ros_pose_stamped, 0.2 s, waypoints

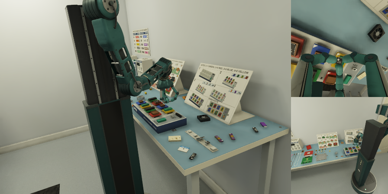R -79 362 96, 16 10 -98, 98 -15 14, 16, tips 0 -17 136, 15 9 136, -13 8 136. Base. Camera 840 -207 509, -86 39 -32, 44 89 -11
pose: {position: {x: -0.0790, y: 0.3623, z: 0.0963}, orientation: {x: 0.752, y: 0.652, z: 0.095, w: 0.013}}
gripper: {position: 0.0162}
thumb: {thumb_x: 0.0000, thumb_y: -0.0166, thumb_z: 0.1357}
index: {index_x: 0.0150, index_y: 0.0087, index_z: 0.1365}
middle: {middle_x: -0.0132, middle_y: 0.0076, middle_z: 0.1360}
base: {forward: 0.0000, left: 0.0000, turn_left: 0.000}

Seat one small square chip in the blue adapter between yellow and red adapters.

pose: {position: {x: -0.1209, y: 0.3463, z: 0.0871}, orientation: {x: 0.751, y: 0.654, z: 0.093, w: -0.004}}
gripper: {position: 0.0133}
thumb: {thumb_x: 0.0000, thumb_y: -0.0155, thumb_z: 0.1363}
index: {index_x: 0.0127, index_y: 0.0071, index_z: 0.1350}
middle: {middle_x: -0.0117, middle_y: 0.0065, middle_z: 0.1350}
base: {forward: -0.0001, left: 0.0000, turn_left: 0.000}
